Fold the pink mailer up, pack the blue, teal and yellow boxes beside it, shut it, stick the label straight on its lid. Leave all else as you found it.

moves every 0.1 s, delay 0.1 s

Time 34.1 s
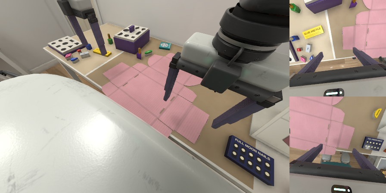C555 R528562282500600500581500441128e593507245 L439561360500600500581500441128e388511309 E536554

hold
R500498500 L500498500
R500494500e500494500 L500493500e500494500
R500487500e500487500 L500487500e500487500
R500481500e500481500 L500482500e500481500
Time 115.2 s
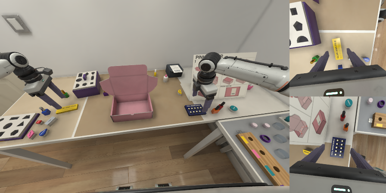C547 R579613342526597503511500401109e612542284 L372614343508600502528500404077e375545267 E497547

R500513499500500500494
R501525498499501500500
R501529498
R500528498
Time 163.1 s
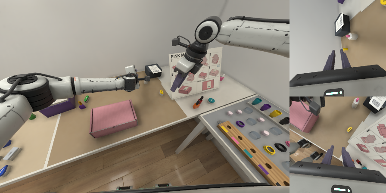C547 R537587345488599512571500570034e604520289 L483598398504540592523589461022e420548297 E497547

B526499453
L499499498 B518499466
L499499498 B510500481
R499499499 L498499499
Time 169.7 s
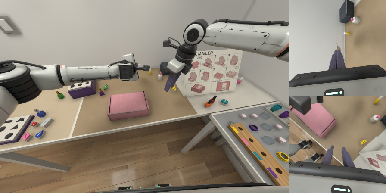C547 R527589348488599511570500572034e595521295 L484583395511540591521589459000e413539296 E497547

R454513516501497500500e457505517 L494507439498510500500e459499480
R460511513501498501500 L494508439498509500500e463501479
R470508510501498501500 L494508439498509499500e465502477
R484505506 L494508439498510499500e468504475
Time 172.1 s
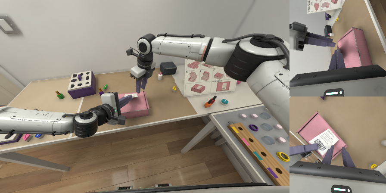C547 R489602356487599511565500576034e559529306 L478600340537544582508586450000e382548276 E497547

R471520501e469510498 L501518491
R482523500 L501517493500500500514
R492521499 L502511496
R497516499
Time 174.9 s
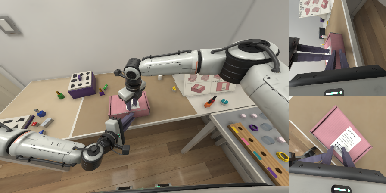C547 R479614335487598512565500576034e558530306 L481619324537542583508587452015e386564274 E497547

R516468512500500500540 L497495496489500498500
R529467514500500500540 L495484490481500497500
R535469515499500500540 L488474494478500497500
R535473514499500500540e526486494 L480467502479500497540e476441486
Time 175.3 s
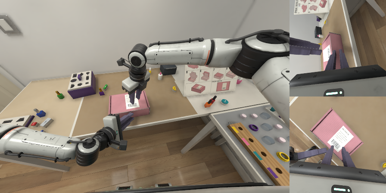C547 R486602340487598512565500576034e565525305 L480617322538554575511578439014e382557273 E497547

R535474515500500500540 L470462507483500498540
R536473515500500499540 L462462508487500498540
R533475513500500499540 L456464507491500498540
R527478511500500500536 L451466506494500499540
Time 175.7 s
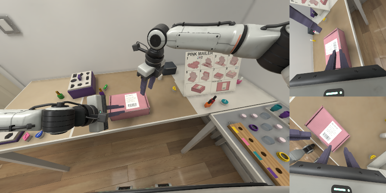C547 R503588347487598511565500576073e579519301 L465599325541570558513559420029e368531256 E497547

R518487507 L454471504495500499540
R507495503 L461477503496500499500
L474486502
L489495501
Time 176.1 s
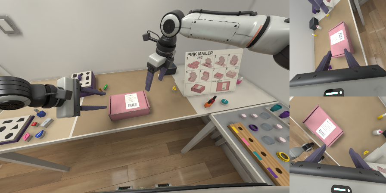C547 R510584349486598511565500576100e582519300 L448588326542573554514554417054e363530241 E497547

hold
R501500501
hold
hold
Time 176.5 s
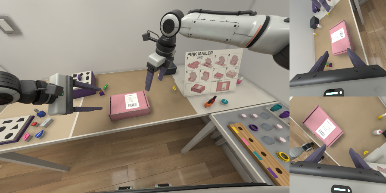C547 R510584349487598511565500576100e582519300 L445587326542573554514553416080e362531239 E497547

hold
hold
hold
hold
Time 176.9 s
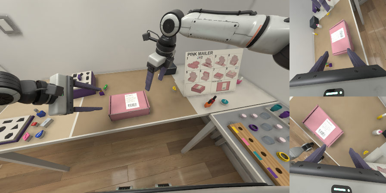C547 R510583349487598511565500576100e582518300 L445587326542573554514553416080e362530239 E497547

hold
hold
hold
hold
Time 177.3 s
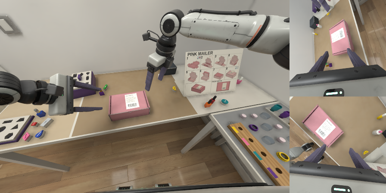C547 R510583349487598511565500576100e582519300 L445587326542573554514553416080e362530239 E497547

done
